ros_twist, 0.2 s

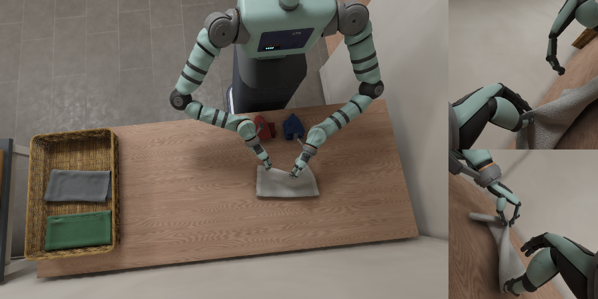R 506 -86 83, 39 18 -90, 82 38 43, 59, tips 12 4 105, 18 75 105, 3 75 105. L 572 32 90, 55 -36 -75, -63 41 -66, 2, tips 13 -31 104, 19 -46 106, 3 -46 105. Base. Camera 651 -268 1186, -20 1 -98, 9 100 -1

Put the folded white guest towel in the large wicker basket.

right_twist: {linear: {x: 0.000, y: 0.000, z: 0.000}, angular: {x: 0.00, y: 0.00, z: 0.00}}
right_gripper: {position: 0.059}
right_thumb: {thumb_x: 0.000, thumb_y: 0.000, thumb_z: 0.000}
right_index: {index_x: 0.000, index_y: 0.000, index_z: 0.000}
right_middle: {middle_x: 0.000, middle_y: 0.000, middle_z: 0.000}
left_twist: {linear: {x: 0.031, y: 0.000, z: 0.040}, angular: {x: -0.12, y: -0.19, z: -0.19}}
left_gripper: {position: 0.000}
left_thumb: {thumb_x: 0.000, thumb_y: 0.000, thumb_z: 0.000}
left_index: {index_x: 0.000, index_y: 0.000, index_z: 0.000}
left_middle: {middle_x: 0.000, middle_y: 0.000, middle_z: 0.000}
cmd_vel: {linear: {x: 0.000, y: 0.000}, angular: {z: 0.00}}
